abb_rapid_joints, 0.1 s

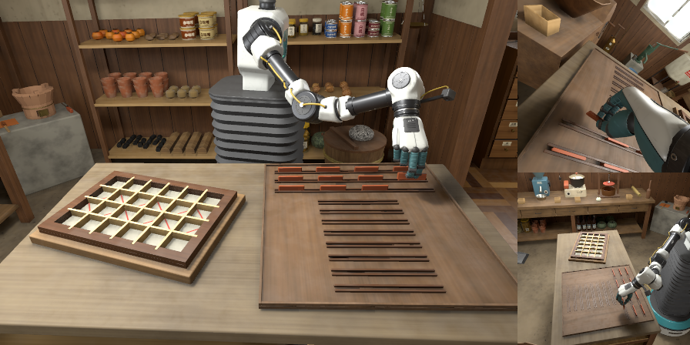R joints 48 36 65 -6 -92 62, 525 -625 74, 7 -1 -100, 11 -99 2, 1, tips 15 40 125, 21 56 125, 3 55 124, -9 38 59, -21 38 55. Torso joints 305. Base. Camera 347 -1473 531, -22 84 -50, 97 24 -3
MoveAbsJ [48.3,36.4,64.8,-6.3,-92.4,61.6], vmax, fine, tool0;
g_MoveTo 0.6;
Set_thumb [15.0,40.1,124.6];
Set_index [20.8,56.1,125.0];
Set_middle [3.5,55.4,123.9];
Set_ring [-9.4,38.0,58.6];
Set_little [-20.9,37.8,54.5];
Set_torso [304.6];
Set_base [0.0,0.0,0.0];

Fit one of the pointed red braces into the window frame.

MoveAbsJ [44.1,39.8,68.7,-3.1,-92.9,68.0], vmax, fine, tool0;
g_MoveTo 0.0;
Set_thumb [15.4,49.6,121.5];
Set_index [20.5,50.7,123.1];
Set_middle [4.0,51.2,121.9];
Set_ring [-9.5,38.0,58.7];
Set_little [-20.3,38.1,54.7];
